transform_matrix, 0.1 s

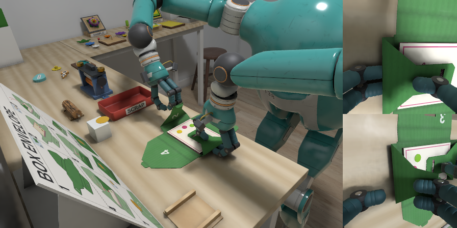R 453 -191 49, 2 50 -87, 0 87 50, 33, tips 0 -26 129, 12 24 131, -12 24 131. L 450 -23 4, 1 -20 -98, 0 -98 20, 31, tips 0 24 126, 12 -25 130, -12 -24 130. Base. Camera 844 329 436, -52 -68 -53, -77 64 -7
right matrix: -1.000 0.005 0.017 0.453 0.012 0.865 0.501 -0.191 -0.012 0.501 -0.865 0.049; gripper: 0.033; thumb: 0.000 -0.026 0.129; index: 0.012 0.024 0.131; middle: -0.012 0.024 0.131
left matrix: 1.000 -0.004 0.012 0.450 -0.001 -0.980 -0.199 -0.023 0.012 0.199 -0.980 0.004; gripper: 0.031; thumb: 0.000 0.024 0.126; index: 0.012 -0.025 0.130; middle: -0.012 -0.024 0.130
base: 0.000 0.000 0.000

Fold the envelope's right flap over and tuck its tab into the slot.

right matrix: -1.000 0.004 0.017 0.453 0.013 0.849 0.528 -0.169 -0.012 0.528 -0.849 0.031; gripper: 0.034; thumb: 0.000 -0.026 0.130
left matrix: 1.000 -0.004 0.009 0.449 -0.002 -0.981 -0.193 -0.023 0.009 0.193 -0.981 -0.001; gripper: 0.028; thumb: 0.000 0.023 0.128; index: 0.012 -0.021 0.129; middle: -0.012 -0.022 0.129
